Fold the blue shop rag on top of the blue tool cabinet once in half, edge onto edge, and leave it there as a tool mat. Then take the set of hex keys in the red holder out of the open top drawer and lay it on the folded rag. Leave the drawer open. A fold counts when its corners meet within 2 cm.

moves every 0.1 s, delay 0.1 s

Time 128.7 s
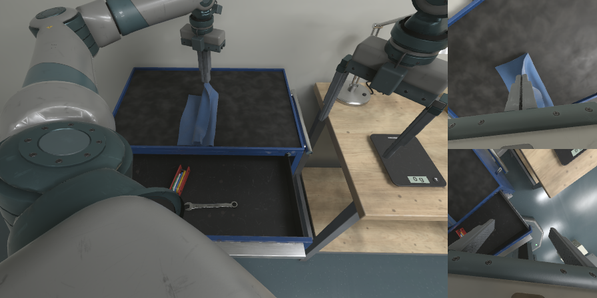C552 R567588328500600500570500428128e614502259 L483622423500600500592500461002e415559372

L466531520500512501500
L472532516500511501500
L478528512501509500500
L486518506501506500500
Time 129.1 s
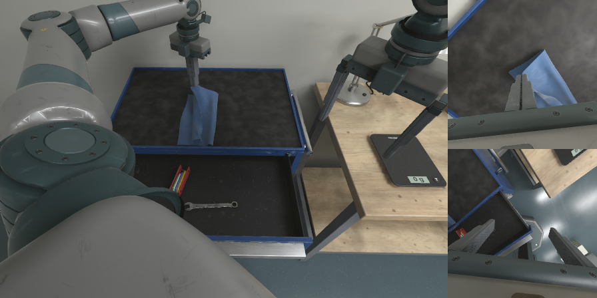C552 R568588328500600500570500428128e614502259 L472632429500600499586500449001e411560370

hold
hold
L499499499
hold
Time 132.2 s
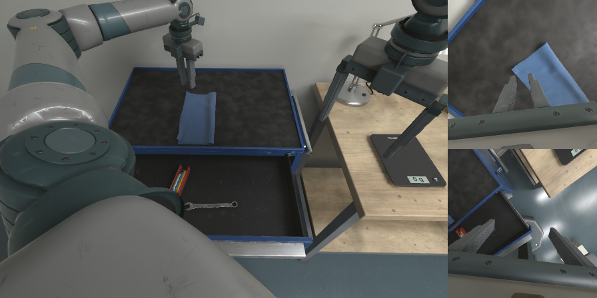C552 R568588328500600500570500428128e614502259 L467632429500600500584500446028e407558368

hold
L499499488500498500472
L498499477500495500500
L497500463500492500500
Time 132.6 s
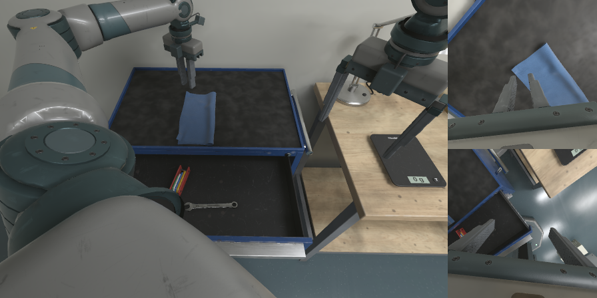C552 R568588328500600500570500428128e614502259 L467632428500600500584500446015e407558368

L496500453500490500500
L495501444500488500500
L495501439500487500500
L495501436500486500500
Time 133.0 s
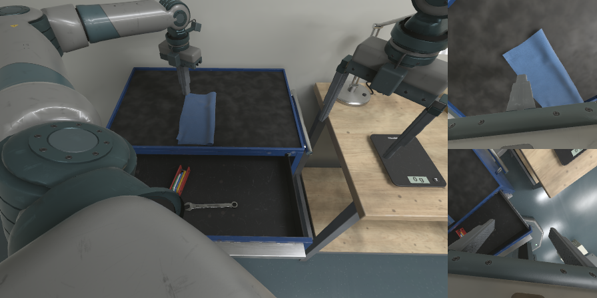C552 R568588328500600500570500428128e614502259 L466632415499600501589501455000e399555363

L495501435499486499500
L495501434499485499500
L495503435499485499500
L494511439499487500500
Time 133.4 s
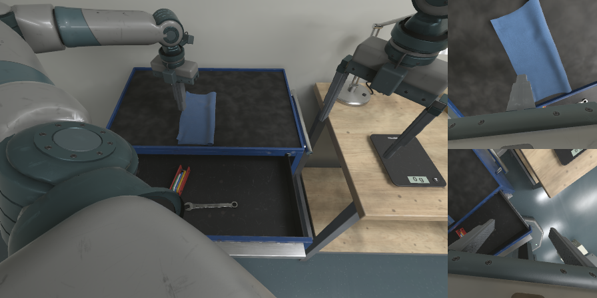C552 R568588328500600500570500428128e614502259 L465633395500600501595501470000e390549356

L494520446499490500500
L494527461499493500500
L495529477
L496525489
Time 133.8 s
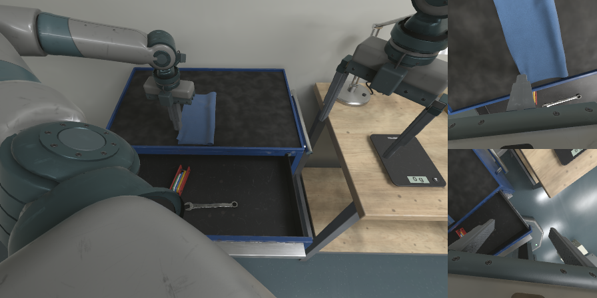C552 R568588329500600500570500428128e614503259 L463638378499600501598501483000e386545352

L497520495
L498514497
L499508499
L499504499
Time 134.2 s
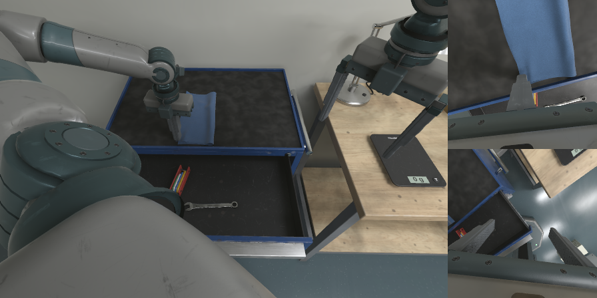C552 R568588328500600500570500428128e614503259 L462646375499600500599501484000e387546352

hold
hold
hold
L499493499500500500510
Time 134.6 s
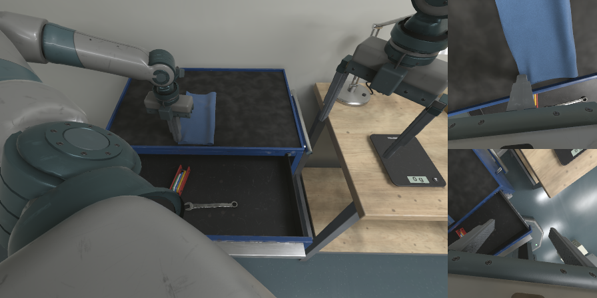C552 R568588329500600500570500428128e614503259 L462647376500600500599500484000e387546353

L500483499500500500528
L500467499e493496493
L500456498
L500462497
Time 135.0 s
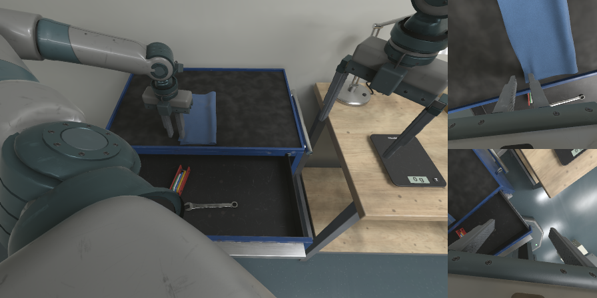C552 R568588328500600500570500428128e614502259 L462641376500600500599500484028e386545351

L500477497
hold
hold
hold
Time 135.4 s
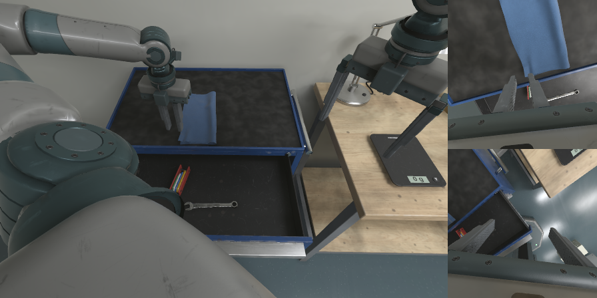C552 R568588329500600500570500428128e614502259 L461633375500600500599500484028e384543349

hold
L501499488499501499505
L501499477498502499514
L501503463496504498500
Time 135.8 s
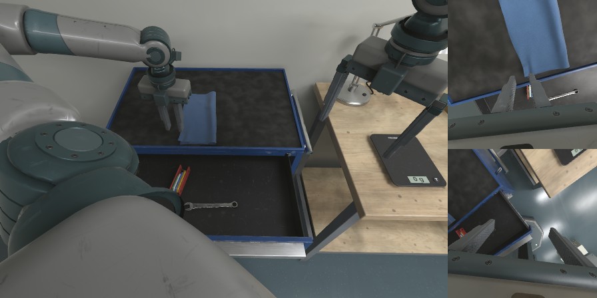C552 R568588328500600500570500428128e614502259 L462634374500600500599500483042e384543349

L501508455495504497507
L502518451494505497500
L502529452494504497500
L502541460495504498500
